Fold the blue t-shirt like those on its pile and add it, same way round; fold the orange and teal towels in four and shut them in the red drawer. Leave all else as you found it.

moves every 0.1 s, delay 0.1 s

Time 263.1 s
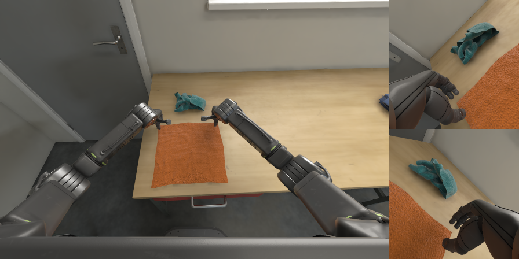C554 R522647373500600500498500600028t513519604i518560605m503560605r490560602l477562592e569602288 L457647369500600500501500400028t513481605i518441605m503441605r490440602l477438592e413602283 E500554

R500510499501500499500 L500510499
R500513499502500499500 L500513499502499500500
R500514498 L500514499502499500500e502502498
R501513499502500500500 L501513499
R501511499502501500500 L501511499502500500500
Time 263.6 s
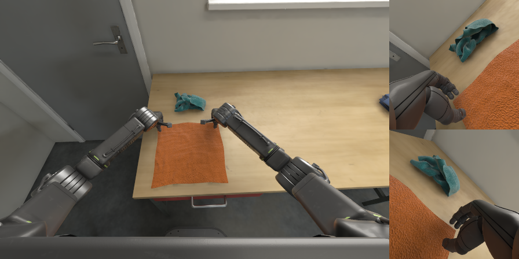C554 R522652373501600502498498600028t513519604i518560605m503560605r490560602l477562592e568603288 L458652369500600502502502400028t513481605i518441605m503441605r490440602l477438592e414603282 E500554

R501508499 L500508499
hold
hold
R500500499
hold
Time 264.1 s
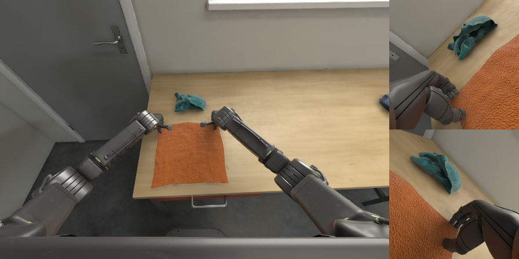C554 R522655373501600503499497600028t513519604i518560605m503560605r490560602l477562592e567604287 L457654369500600503502503400028t513481605i518441605m503441605r490440602l477438592e414604282 E500554

hold
hold
hold
R500499500
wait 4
L501500499
R501501499 L501502499
R501502499 L500503499
R501503499 L500503499
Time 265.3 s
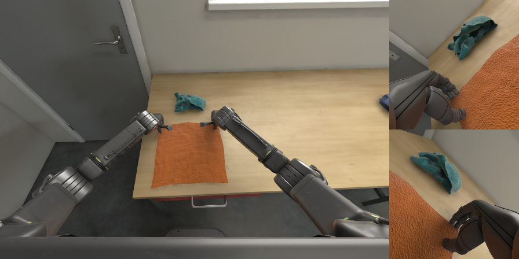C554 R522655373501600503499497600028t513519604i518560605m503560605r490560602l477562592e567604287 L458655369500600503502503400028t513481605i518441605m503441605r490440602l477438592e415604282 E500554

R500502499 L500503499
R500503499 L500504499
hold
hold
hold
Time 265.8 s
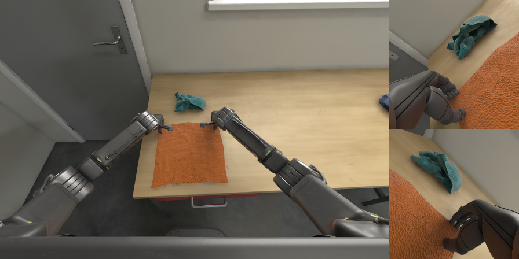C554 R522655373500600503499497600028t513519604i518560605m503560605r490560602l477562592e566604287 L458655369500600503502503400027t512481604i518441605m503441605r490440602l477438592e415604283 E500554

hold
L500503499
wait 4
Rt500504500i500497500m500495500r500496500l500496500 Lt501495500i500505500m500505500r500505500l500505500
hold
Ri500497500m500495500r500496500l500496500 Li500506500m500505500l500505500
Rt500504500i500497500m500495500r500496500l500495500 L499503500t501495500i500506500m500505500r500505500l500505500
